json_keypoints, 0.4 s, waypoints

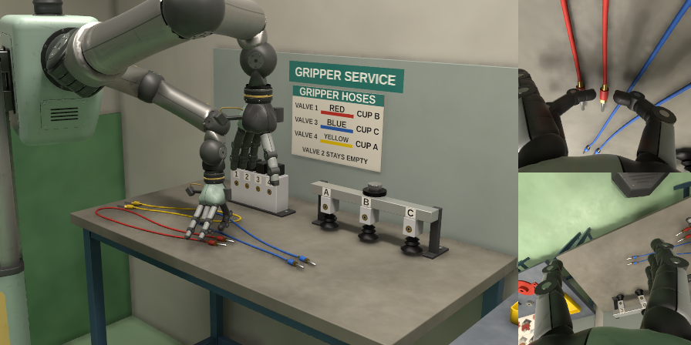R 403 -357 311, 0 0 -100, 0 100 0, 126, tips 0 -75 145, 23 74 147, 0 74 147, -23 74 147. L 476 47 24, -2 -10 -99, 86 50 -6, 23, tips 0 21 129, 23 -102 130, 0 -19 131, -23 -102 130. Base. Camera -183 -1509 645, 44 86 -25, 89 -45 0
{"right": {"points": [403.4, -357.1, 431.1, 403.1, -430.1, 311.1, 403.2, -284.0, 311.1], "thumb": [0.0, -75.3, 145.1], "index": [23.0, 73.7, 146.7], "middle": [0.0, 73.7, 146.7], "ring": [-23.0, 73.7, 146.7]}, "left": {"points": [478.1, 58.9, 142.9, 494.6, 57.4, 22.2, 457.8, 36.0, 24.9], "thumb": [0.0, 21.2, 128.7], "index": [23.0, -102.1, 129.7], "middle": [0.0, -19.2, 130.6], "ring": [-23.0, -102.2, 129.6]}, "base": [0.0, 0.0, 0.000]}

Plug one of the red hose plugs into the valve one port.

{"right": {"points": [402.9, -356.9, 431.2, 402.7, -430.1, 311.3, 402.7, -284.0, 311.2], "index": [23.0, 73.6, 146.8], "middle": [0.0, 73.6, 146.8], "ring": [-23.0, 73.6, 146.8]}, "left": {"points": [475.9, 58.2, 115.7, 489.6, 54.4, -4.6, 461.0, 37.8, -2.7], "thumb": [0.0, 16.2, 128.7], "index": [23.0, -102.8, 129.4], "middle": [0.0, -14.2, 130.6], "ring": [-23.0, -102.8, 129.4]}}
